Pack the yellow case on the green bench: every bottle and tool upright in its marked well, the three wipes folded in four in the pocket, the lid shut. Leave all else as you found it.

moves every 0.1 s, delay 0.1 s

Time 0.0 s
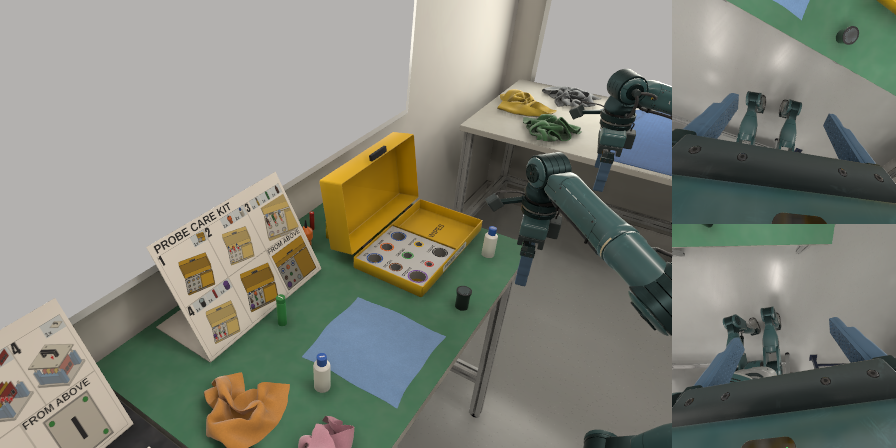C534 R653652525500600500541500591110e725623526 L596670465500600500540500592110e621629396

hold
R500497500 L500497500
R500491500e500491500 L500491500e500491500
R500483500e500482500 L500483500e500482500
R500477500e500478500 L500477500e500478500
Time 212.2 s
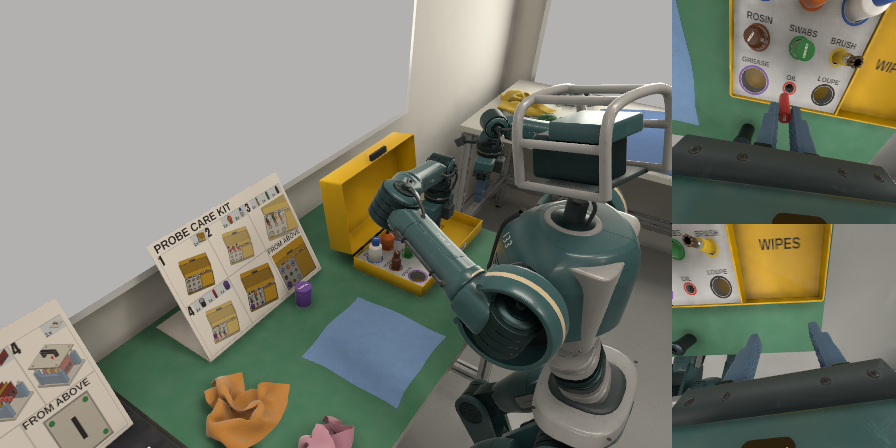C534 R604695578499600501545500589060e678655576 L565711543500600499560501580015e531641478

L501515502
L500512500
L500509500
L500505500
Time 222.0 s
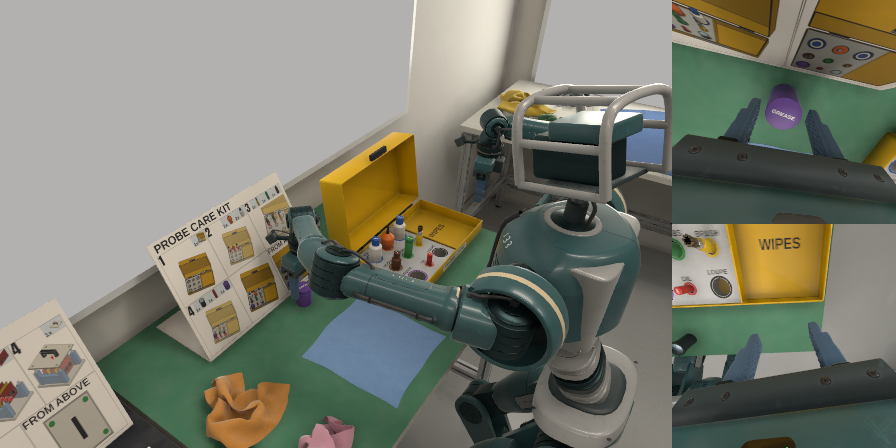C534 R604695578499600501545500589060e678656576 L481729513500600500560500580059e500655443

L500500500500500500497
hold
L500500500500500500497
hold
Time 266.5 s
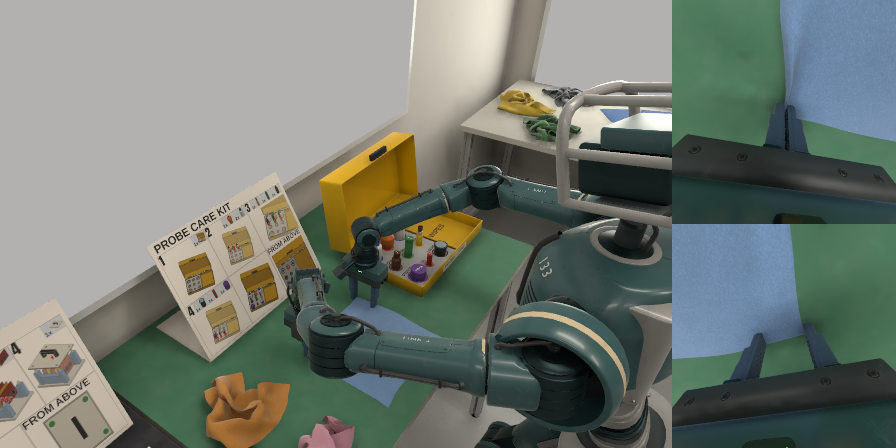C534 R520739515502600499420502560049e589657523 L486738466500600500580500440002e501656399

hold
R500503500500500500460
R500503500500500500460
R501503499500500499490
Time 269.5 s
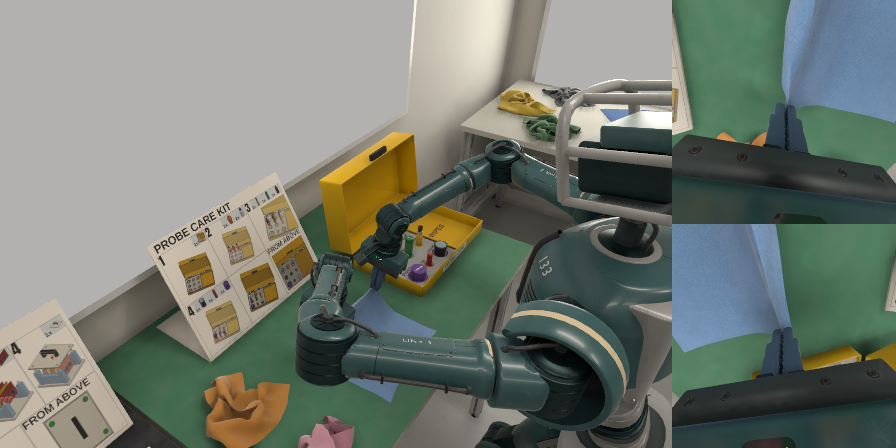C534 R528721509486598511421482559002e600642533 L495719460486598511579517441002e497643383

R516491489502500503500 L516490488503500504500e500488488
R517494489503500504500 L517493488503500504500e500491487
R517497488503500504500 L518497487502500504500
R516499488503500504500 L517499487502500504500
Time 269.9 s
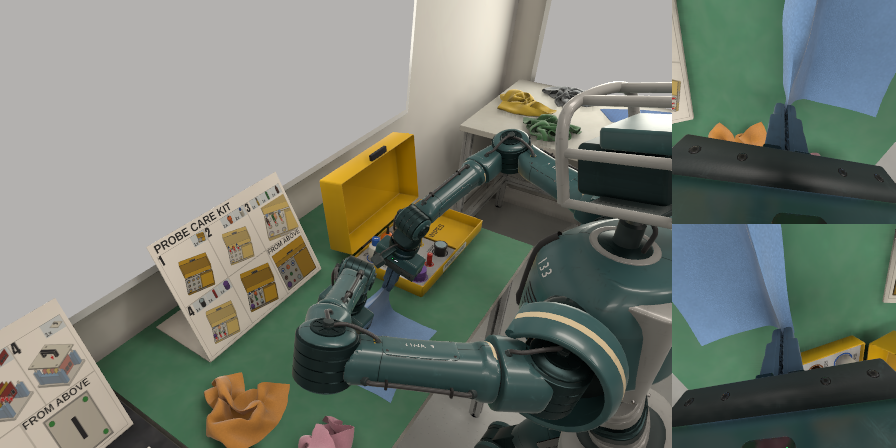C534 R535717504480597515423475558002e604639535 L502716455480597515578525442002e497639377

R517502488503500504500 L517502486503500504500
R517505488503500504500 L517505487503500504500
R516507488503500504500 L517508488503500504500
R514510490503500504500 L515510489503500504500
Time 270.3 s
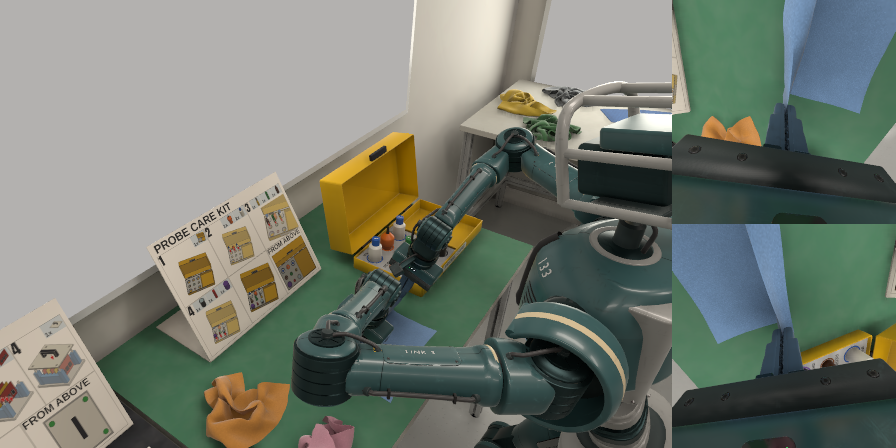C534 R542719498474595520424467557002e606639536 L510717449474595520576533444002e497640373

R512511491502500503500 L514512490502500503500
R510510493502500503500 L511511492502500503500
R508508494502500503500 L508509494502500503500
R505506496 L505506495
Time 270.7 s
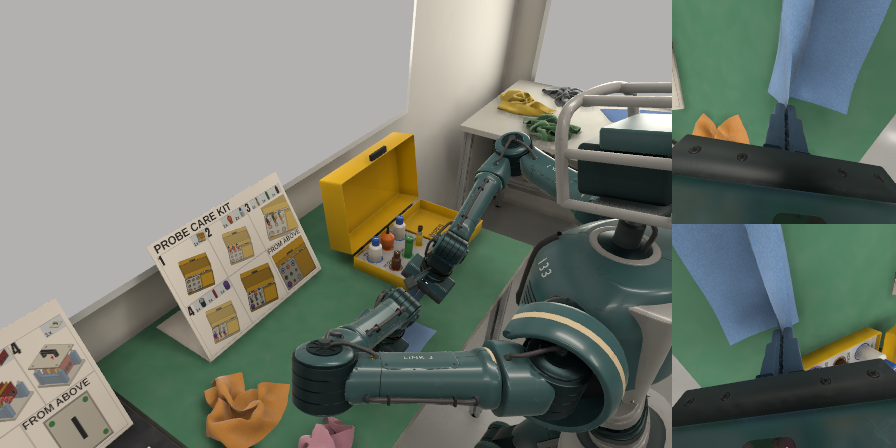C534 R547724495469592523426462556002e606642536 L515722445469592523574538445002e497644372

R502504498 L503504497
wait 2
L500500500
hold
L500500500501500501500
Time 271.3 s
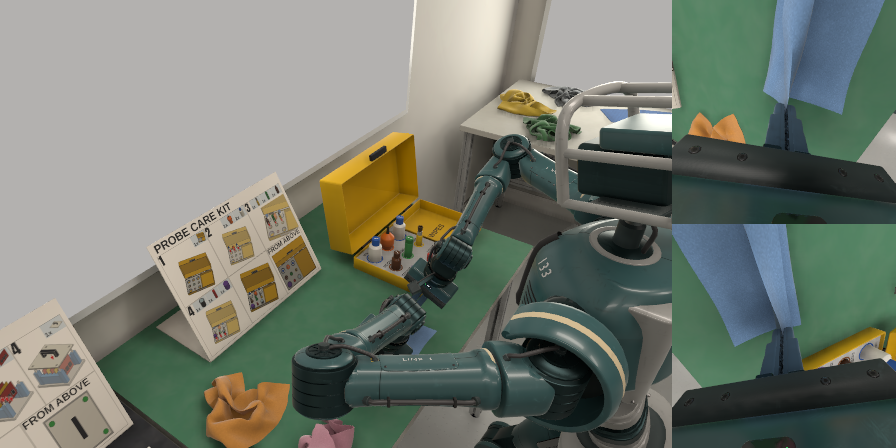C534 R547725494469592523426462556002e606643536 L516723445469592523574538445002e497645372

R500500501501500501500 L500501500
R499501502 L500502500501500501500
R498502503501500501500 L500504501501500502500
R496503505502500502500 L501506501502500503500
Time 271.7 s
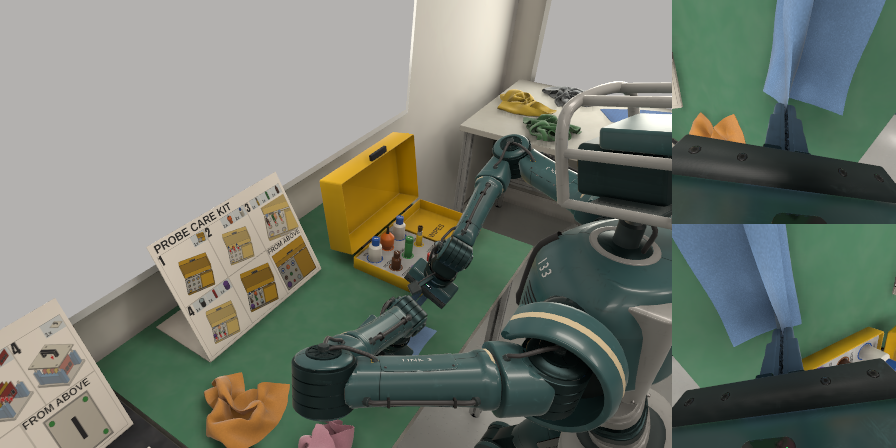C534 R547725495468592524427460555002e606643536 L516724445468591525573540446002e497646373

R495505506503500503500 L503508501502500504500
R496507505503499504500 L504509500502500504500
R500508503503499505500 L505509498503500504500e500507504
R503509500503500505500 L506509497503500504500
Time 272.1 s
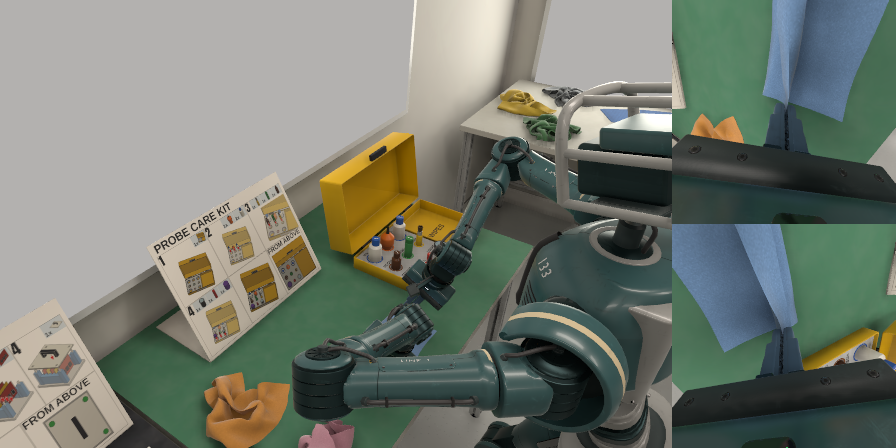C534 R545727497463589527428454553002e606646536 L517727445463589527571546447002e497649375

R506509498503500504500 L507508496502500503500
R507509497503500503500 L507508496502500503500
R507508497502501503500e497506498 L507508496502500503500
R507508496502501503500 L507508495502500503500
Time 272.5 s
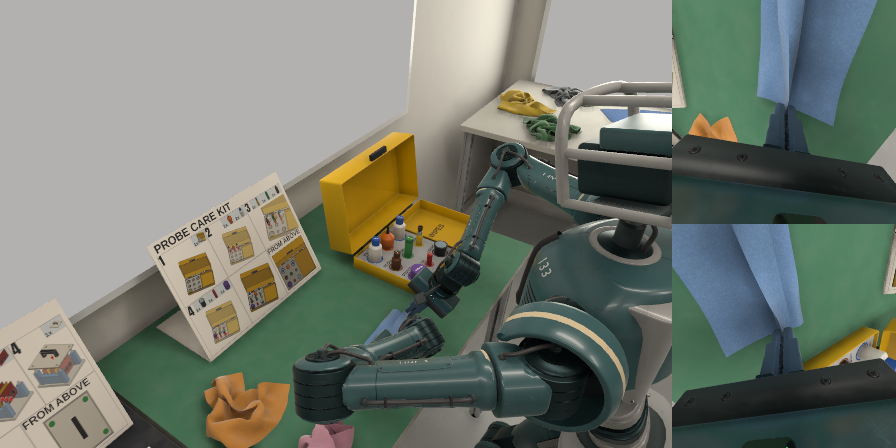C534 R548731496459586531431448551002e605650536 L520731443459586531568552449002e497654376

R507507496502500503500 L507507495502500503500
R507507496502500503500 L506507496502499503500
R505505497502500502500 L506506497502500502500
R504504498502500502500 L505505497502500502500
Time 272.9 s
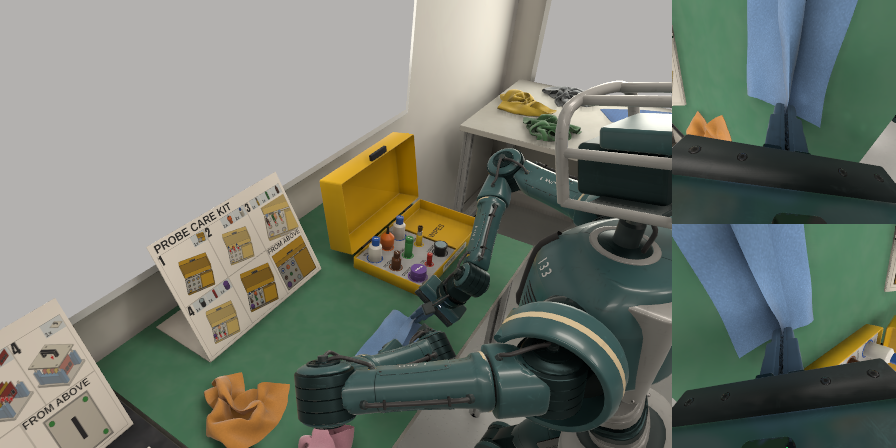C534 R551734494455583534434444549002e604653535 L523734442455583533566556451002e498658377

R503503498 L503503498
R502502499 L501502499
hold
hold
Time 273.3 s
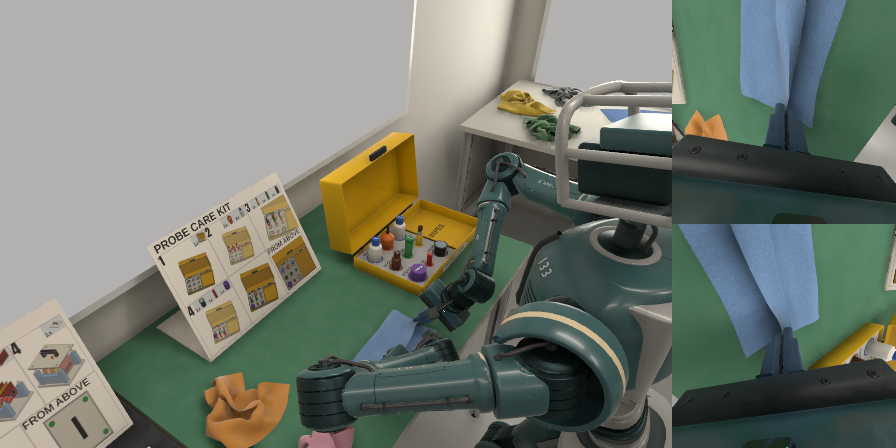C534 R552735493454582535435442549002e604654535 L524735441454582535566558451002e498660377

hold
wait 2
R500499500500500500510 L500499499500500500510
R500499500500500500506 L501499499500500500506
R501499500500500500505 L501498500500500500508
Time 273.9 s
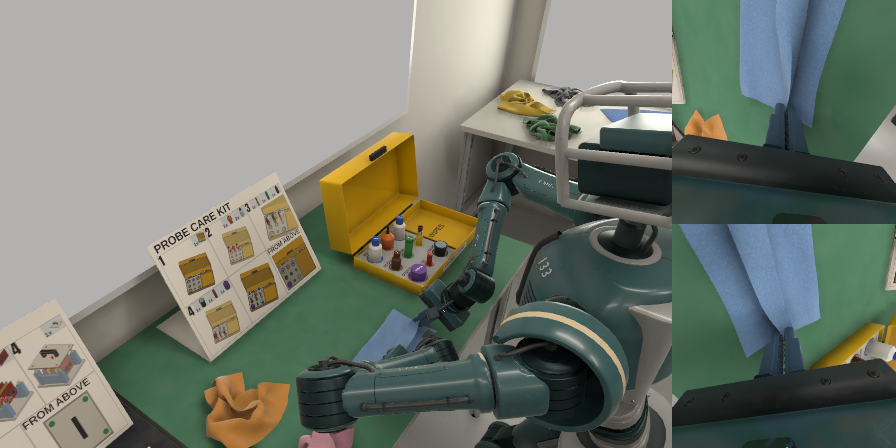C534 R552735493454582535434442549012e604654535 L524735441454582535566558451010e498659377

R501499499 L501498500
R502497498500500500511 L502498499500500500512
R503496497 L503497498
R505495497500500500505 L505495496500500500505
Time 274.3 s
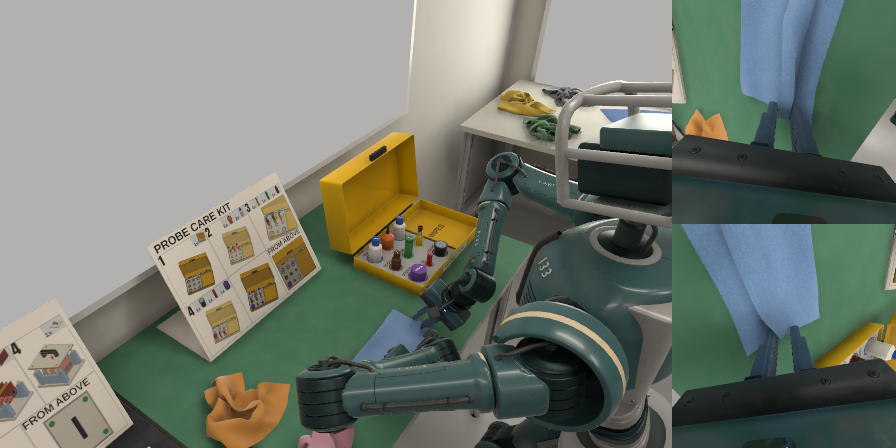C534 R553734493454582535434442549019e604654535 L525734440454582535566558451019e498659377

R506494496 L506493495
R507493495499500500506 L506493495500500500506
R506492496 L506492496e499495503
R505489497498500497500 L505489497498500498500
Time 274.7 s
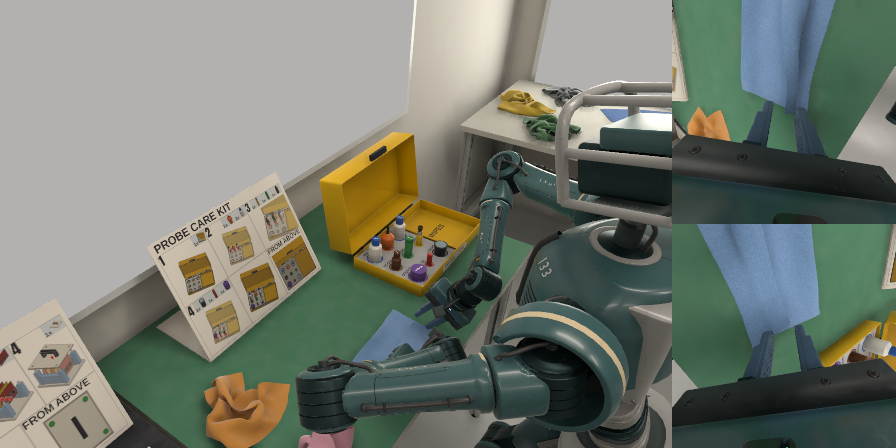C534 R555731491454582534434443549030e605653535 L528731438454582534566558451030e498658377

R504485498496500493500 L504485497494500493500
R503482498494500490503 L503481498493500491503
R502481498493500490500 L502481499493500491500
R501483499494500491500e506480502 L501483499493500491500
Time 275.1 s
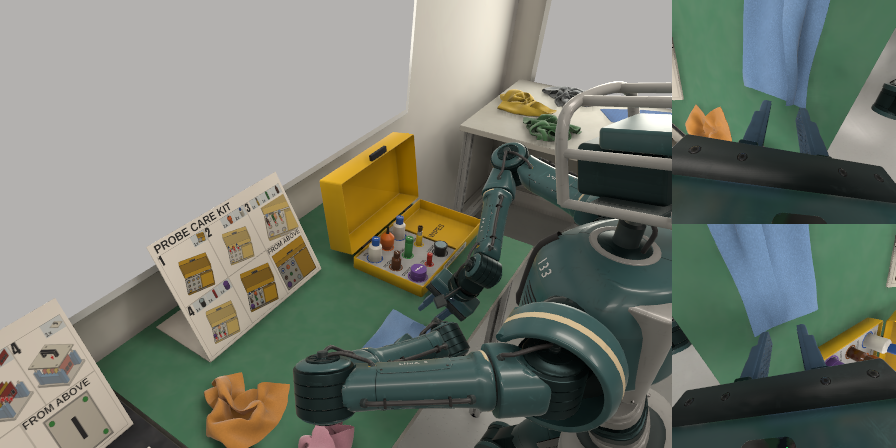C534 R557724490463589528429454553033e608645537 L529724437462588528571547447033e497650375

R501486500495500493500e504482501 L501485499495500493500
R501489500496500495500e504490500 L500489500497500495500
R500493500498500497500e503495501 L500494500498500496500
R500497500499500498500 L500496500498500498500
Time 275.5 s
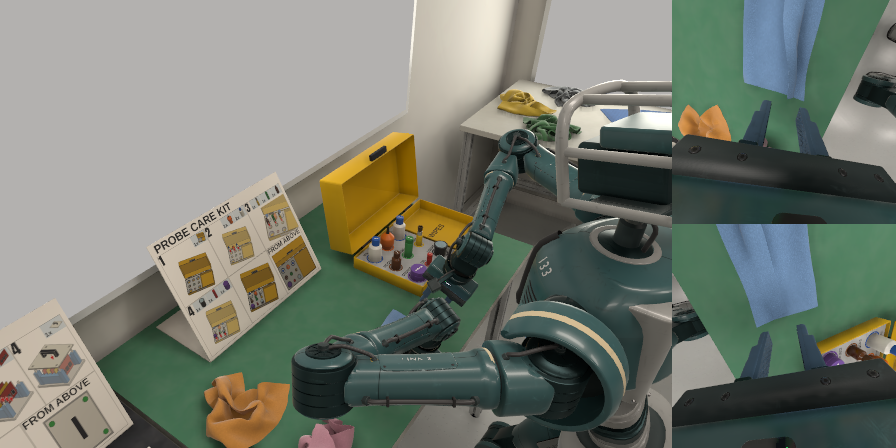C534 R557719489471594521425465556033e610640538 L530718437471593521575536444033e497645372

L500498500
R500500500
hold
hold
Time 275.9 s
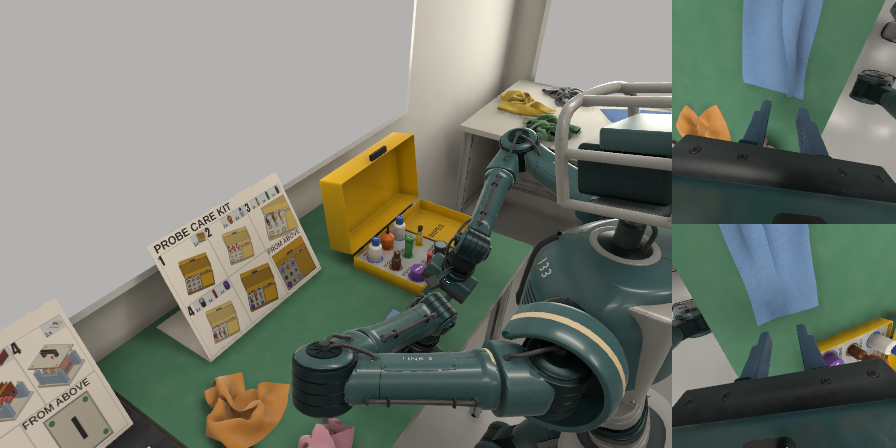C534 R557718489473594520424466556033e610640538 L530718437472594520575534444033e497644373

R499501500499500499500 L499501501500500499500
R497503501499500498494 L499503504499500498495
R493506501498500497500 L497505507498500497500
R491508501496500495488 L496507510497500496491
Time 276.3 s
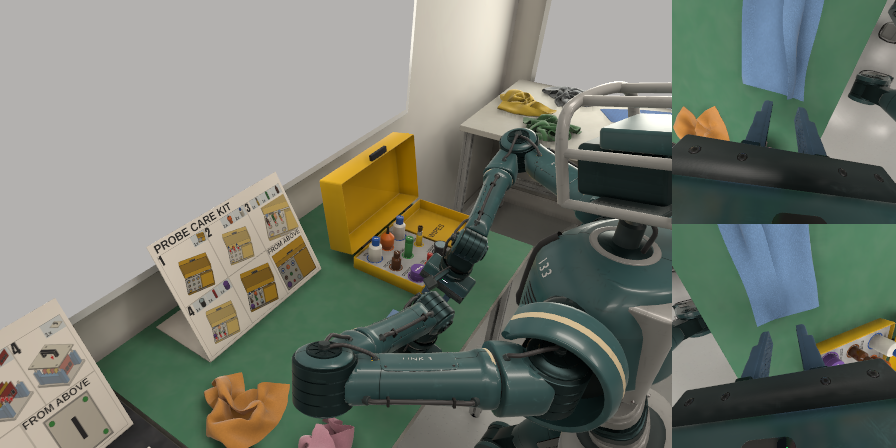C534 R555719490475595519424469557027e609640537 L529719439475595519576531443028e497645374

R487510502495500494500 L495509514496500494500
R484512503494500493491 L495511517495500493493
R483514503494500491500 L494512519494501492500
R482514503494500491495 L493512519494500491494
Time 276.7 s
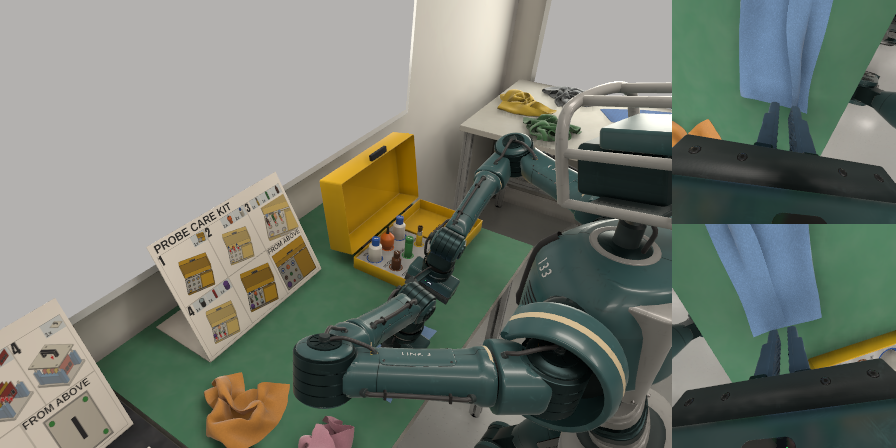C534 R549725491486599510421483559010e605643536 L527724446485598511579519441014e497646380

R482514502493500491500 L493512519494500491500
R484514502493501491495 L494513518495500492495e502503519
R488514502495501494500 L495514516495500493500e502504517
R492512502498500497500 L495513513496500494500e503510515
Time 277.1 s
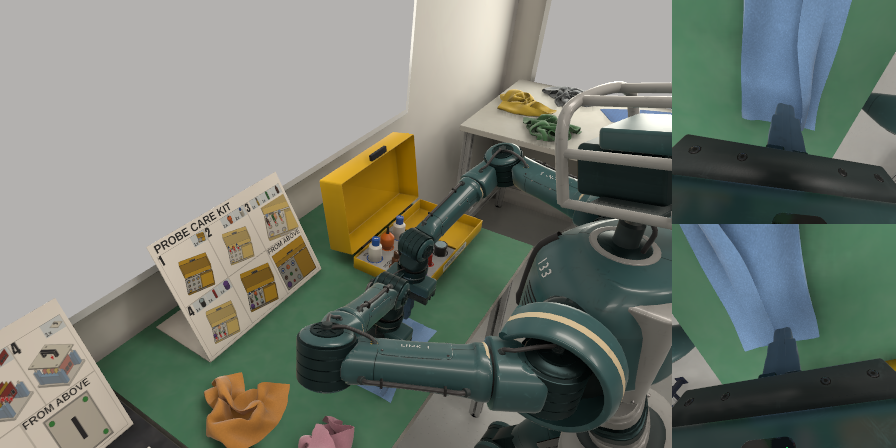C534 R542731492499600500420499560000e600648532 L524730454497600502580503440000e498649388

R496511501 L497512508498500497500e502509509
R499510500 L498511503
R501510500500500500500 L500510501
R501509499 L501510499
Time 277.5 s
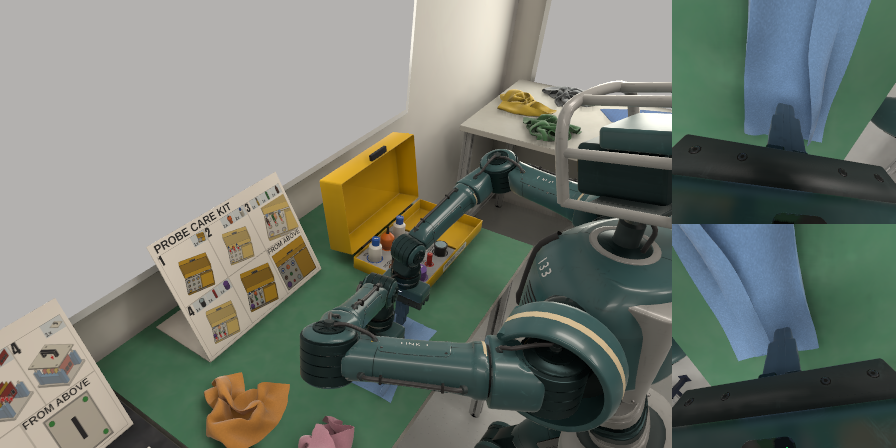C534 R542736492500600500420500560000e598651531 L523734456500600500580500440000e498652391

R504506497 L503508497
R508503494 L505505496500500500500
R510501493 L507502495
R510500493 L508501494
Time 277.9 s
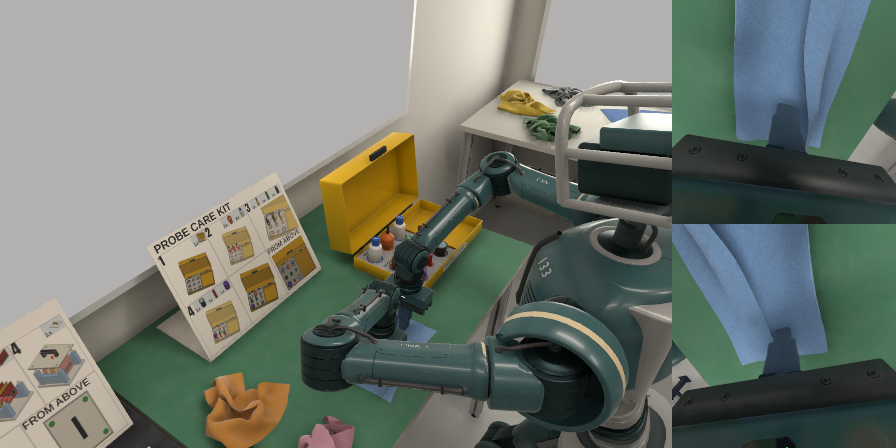C534 R544738490500600500420500560000e599652532 L525737454500600500580500440000e498653390

R510500494e501496501 L508501494
R510500493 L509500494
R510500492 L509500493
R510500493 L509500493
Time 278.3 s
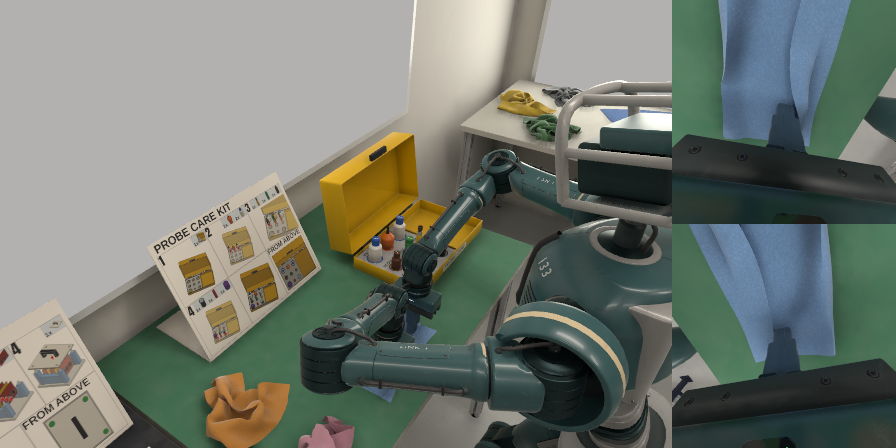C534 R549737486500600500420500560000e600651532 L529737451500600500580500440000e498654389

R509500494 L508500494
R510501493 L508500494
R510501493 L509501493
R510500493 L509501493
